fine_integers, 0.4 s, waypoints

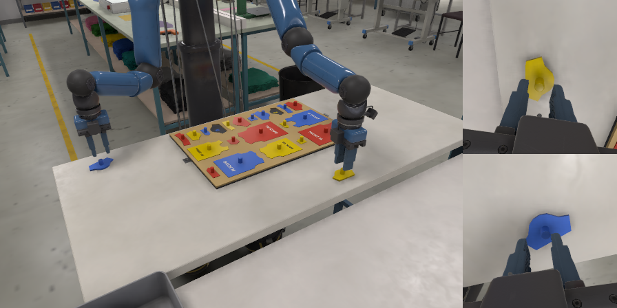R 341 -448 58, 0 1 -100, 10 -99 -1, 30. L 665 222 46, 0 0 -100, -100 -6 0, 30. Base. Camera 1391 -328 630, -81 24 -53, 31 95 -4
34137,-44845,5767,-31312,-1629,-15,2961,66494,22234,4633,22859,-21520,19,2960,0,0,0

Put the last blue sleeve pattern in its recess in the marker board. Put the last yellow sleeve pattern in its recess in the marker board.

34314,-45693,4849,-31374,-1632,-15,2961,66484,22270,4635,22861,-21515,25,2960,-4,18,4
